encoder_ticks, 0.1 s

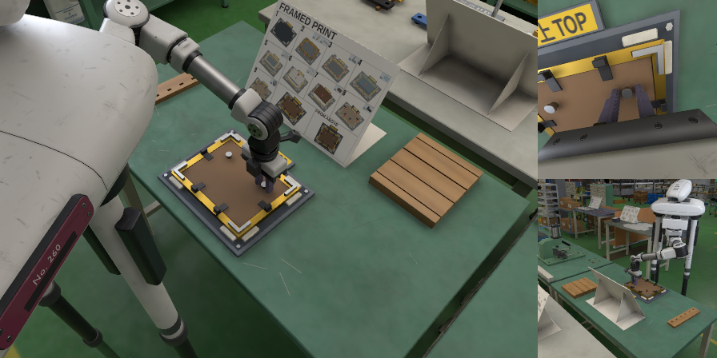R joints -19 98 109 128 95 70 -79, 512 -246 43, -1 0 -100, -50 -87 1, 28. Torso joints 673. Base. Camera -121 -432 931, 58 16 -80, 28 -96 1
1831,3164,3289,3507,3128,2841,1155,28,673,0,0,2048

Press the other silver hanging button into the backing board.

1810,3198,3237,3533,3076,2862,1159,68,673,0,0,2048
